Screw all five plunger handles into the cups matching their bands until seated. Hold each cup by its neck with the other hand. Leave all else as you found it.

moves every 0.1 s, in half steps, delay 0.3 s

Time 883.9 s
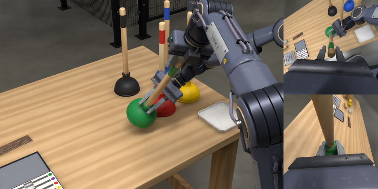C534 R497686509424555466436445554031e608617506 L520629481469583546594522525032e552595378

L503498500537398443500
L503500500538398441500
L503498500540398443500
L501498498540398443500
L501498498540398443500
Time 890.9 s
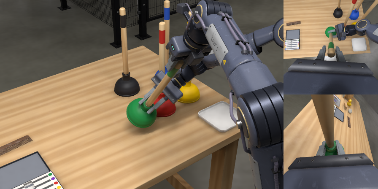C534 R497685509424555466436445554031e608617506 L520630481468583547586504551032e552595378

L501500498539398444500
L502498497540396443500
L501498498540398443500
L501498498540398443500
L501498498540396443500
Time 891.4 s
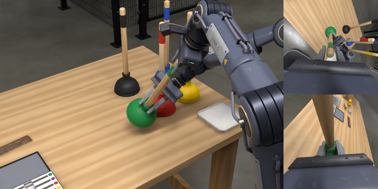C534 R497685509424555466436445554031e608617506 L520630481468583546501452588032e553595378

L504498498538396441500
L504498498538404446468
L501500498525436464500
L501500498509476487500
hold
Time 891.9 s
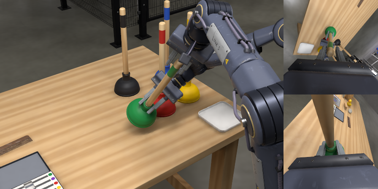C534 R497685509424555466436445554031e608617506 L520630481469583546416453526032e554594378

hold
hold
L501498498497508505500
L501498498484542523500
L501498498472578544500
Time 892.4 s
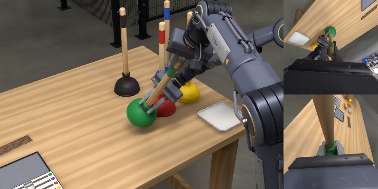C534 R497685509424555466436445554031e608617506 L520630481469583546408462506021e554594378

L501498498464598555500
L501498498462602559500
L503498500462602559500
L501500498462604559500
L501498498462602559500
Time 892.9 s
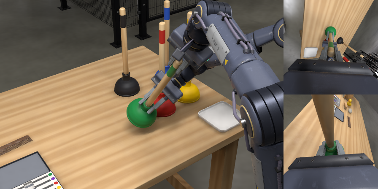C534 R497685509424556466436445554031e608617506 L520630481469583546442445560021e553594378

L501498498462602559500
L500498500462602559500
L500498500460604560500
L501498498462602559500
L501498498462602559500
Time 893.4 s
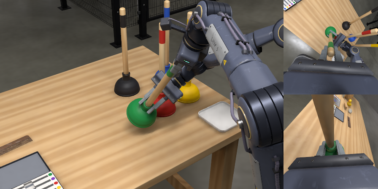C534 R497685509424555466436446554031e608617506 L520630481469583547551473582021e552595378

L501500498462602559500
L501500498460602560500
L501498498460602560500
L501498498460602560500
L500498500460602560500
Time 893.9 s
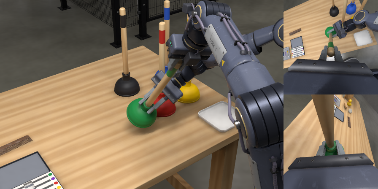C534 R497685509424555466436446554031e608617506 L520631482469583547595527516021e551595378

L501498498462602559500
L501498498460604560500
L501498498462602559500
L503498500462602559500e502498504
L503500500462602559500
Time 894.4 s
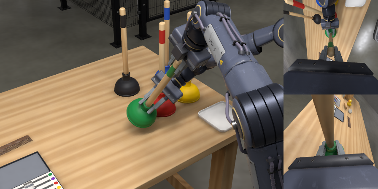C534 R497685509424555466436445554031e608617506 L520631482469583546543556429021e550595378

L503500500462604559500
L501500498462604559500
L501498498462602559500
L501498498511470484500
hold
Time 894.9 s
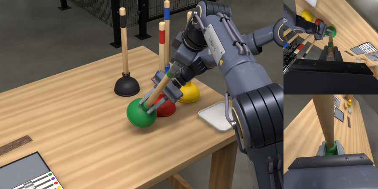C534 R497686509424555466436445554031e608617506 L520631482469583546435517426021e549595378

hold
R501498498499502502500
hold
L503500500495512507500
L503498500485538521500
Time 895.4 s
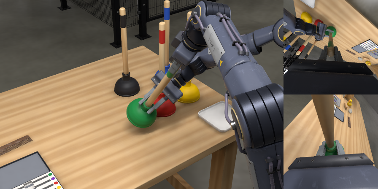C534 R497686509424555466436445553031e608617506 L519631482469583547447525419021e549595378

L504498498476562534500
L502498497473572539500
L501500498478564536516
R503498500501498498500 L501498498488536521500
hold
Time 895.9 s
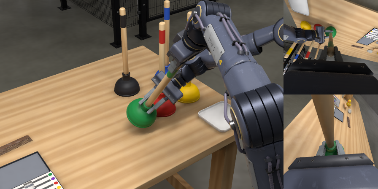C534 R497686509423555466437445555031e608617507 L520631482469583546418501443021e549596378

hold
R501498498
hold
L505492493
L511474484
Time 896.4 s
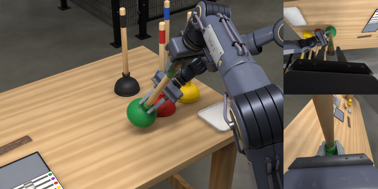C534 R497686509424555466436445554031e608617506 L520631482469583547411491456037e549596378

L519452472
L527432461
R511498498496500499500 L530434457
R535502495486502492500 L529460459
R563506493475502487500 L526488459
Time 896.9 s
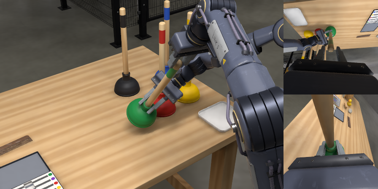C534 R497686509424555466436445554031e608617506 L522624478469583547411491456037e549596376

R587508490467502482500 L527500458
R604510487462500478500 L526500459
R611510485459500474500 L521498466
R607514487461500473500 L514498476
R598520488465500473500 L506500487
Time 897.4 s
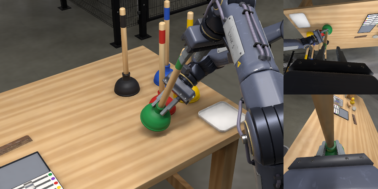C534 R511687508429556456432463564031e614615508 L529618467469583547411491456037e552596368

R580532490472500478500
R546544493485500487500
R519548497495500494500
R507536497
R501520498500500500521
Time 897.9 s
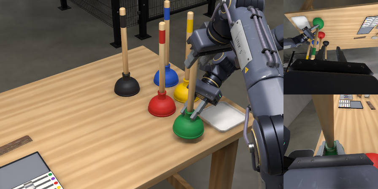C534 R534693505440554441429498570031e623613509 L531618463469583547411491456037e554597363

hold
hold
hold
hold
hold
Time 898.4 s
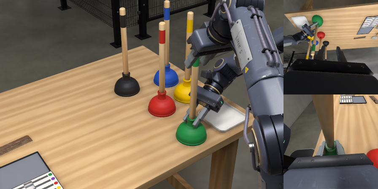C534 R536699505441553440429500570032e622616512 L531618463469583547411491456037e554597363

hold
hold
R515482513
R531462529
R548442546
R554436552
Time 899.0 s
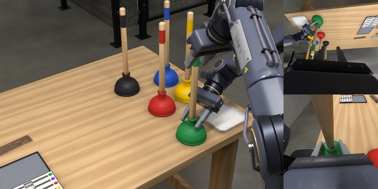C534 R536700505441554440428500570052e621616512 L531618463469583547411491456037e554597363

R552436551
R544446543
R534458531
R526470523
R514484512
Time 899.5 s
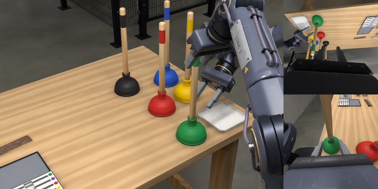C534 R548684518441554440429500570052e632610509 L531618463469583547411491456037e554597363

hold
hold
hold
hold
hold
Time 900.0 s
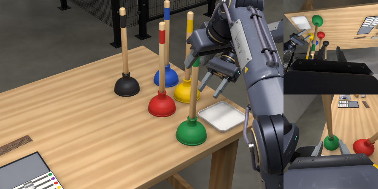C534 R552680521441554440429500570052e634609508 L531618464469583547411491456037e554597363

hold
R501498498
hold
hold
hold
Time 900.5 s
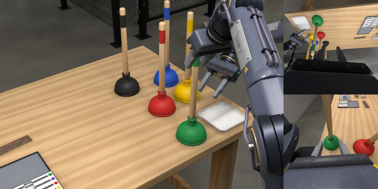C534 R552680521441554440429500570052e634609508 L531618464469583547411491456037e554597363

hold
hold
hold
hold
hold
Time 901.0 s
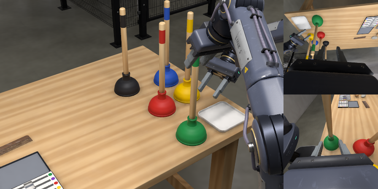C534 R552680521441554440429500570052e634609508 L531618464469583547411491456037e554597363

done
